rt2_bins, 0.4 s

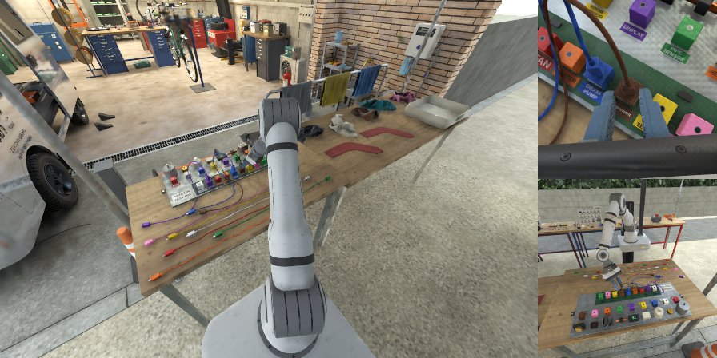R 708 -206 67, 50 35 -79, 58 -82 1, 24. Base. Camera -6 105 708, 60 -39 -70, -54 -84 0

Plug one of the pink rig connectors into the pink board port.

0 110 115 170 111 137 136 198 128 128 128
